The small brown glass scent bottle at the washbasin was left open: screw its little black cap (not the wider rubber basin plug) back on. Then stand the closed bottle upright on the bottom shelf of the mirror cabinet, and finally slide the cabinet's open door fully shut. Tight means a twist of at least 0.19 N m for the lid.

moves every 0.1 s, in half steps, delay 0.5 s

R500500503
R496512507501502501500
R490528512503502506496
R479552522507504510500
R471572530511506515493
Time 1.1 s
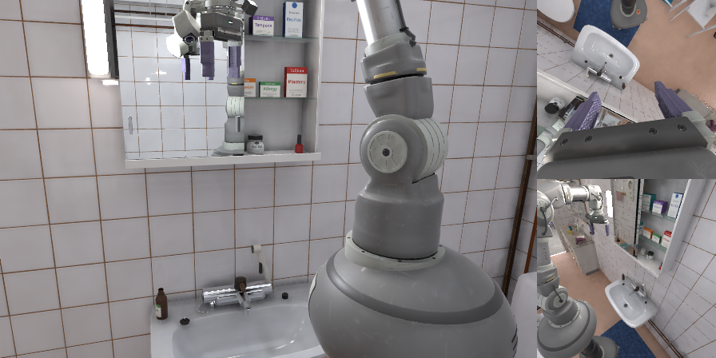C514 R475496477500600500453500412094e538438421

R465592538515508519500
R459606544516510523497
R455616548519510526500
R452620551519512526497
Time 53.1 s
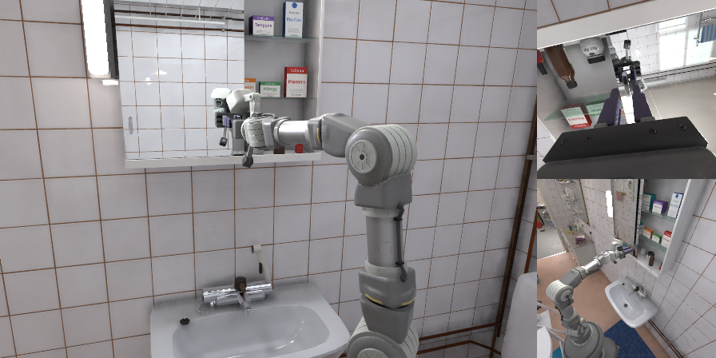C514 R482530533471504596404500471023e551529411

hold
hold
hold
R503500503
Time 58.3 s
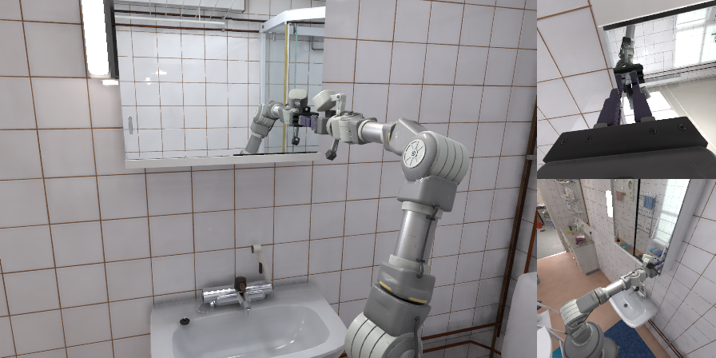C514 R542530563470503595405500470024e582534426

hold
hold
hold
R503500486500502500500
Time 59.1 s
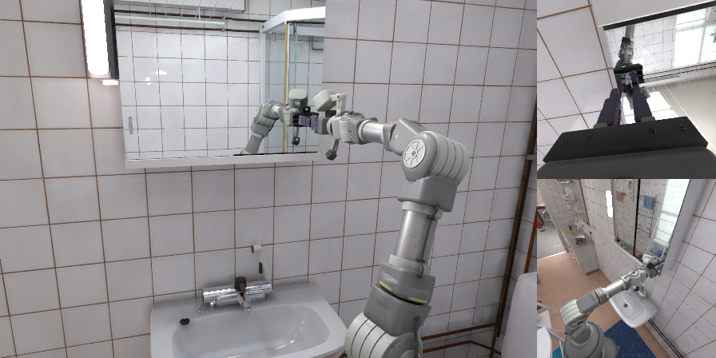C514 R542530563470503595405500470024e582534426

R521500423500500500536
R519500433
R514500448
R507500469500498500500
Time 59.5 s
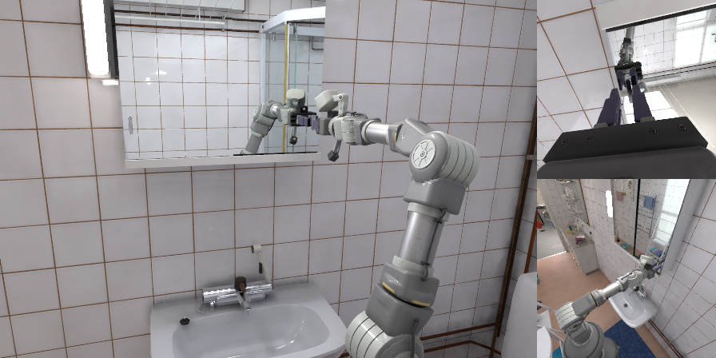C514 R544530555471503596404500471023e586534419

hold
hold
hold
hold
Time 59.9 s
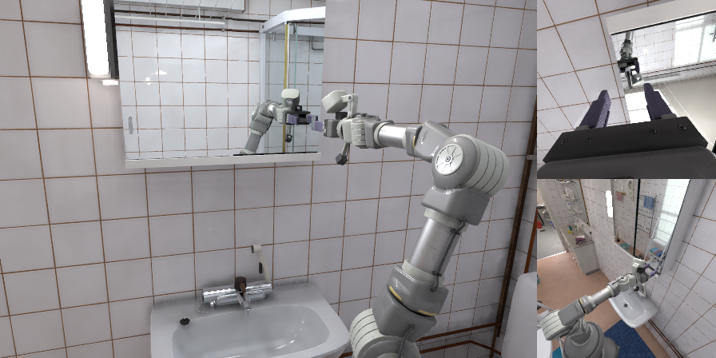C514 R548530544471503596404500471059e590534409

hold
hold
hold
hold
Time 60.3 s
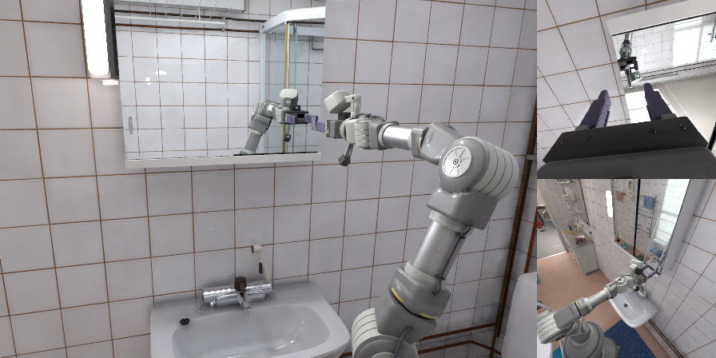C514 R548530541471503596404500471059e591534405

hold
hold
hold
hold
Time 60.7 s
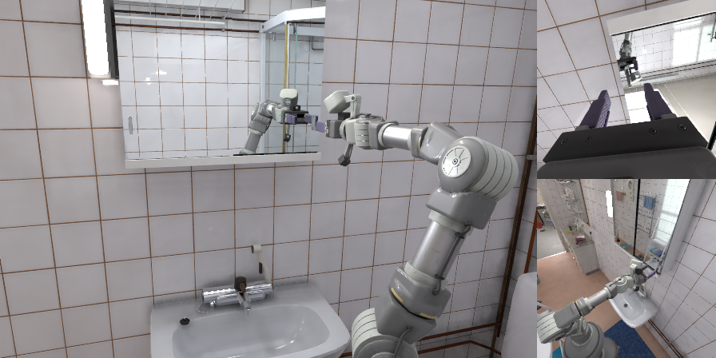C514 R548530541471503596404500471059e591534405

hold
hold
hold
hold
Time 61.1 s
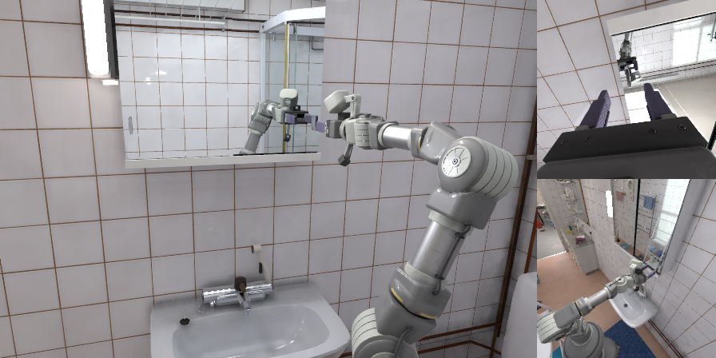C514 R548530541471503596404500471059e591534405

hold
hold
hold
hold
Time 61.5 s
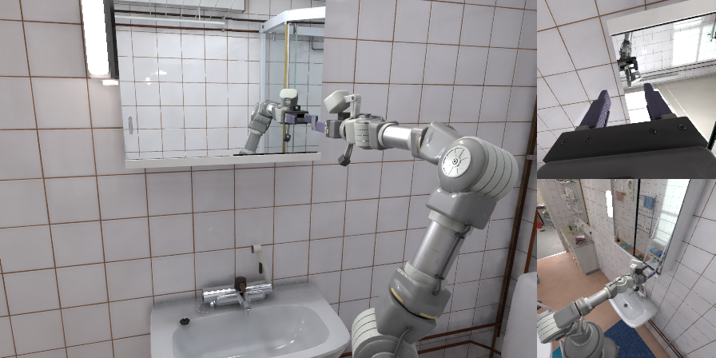C514 R548530541471503596404500471059e591534405

done
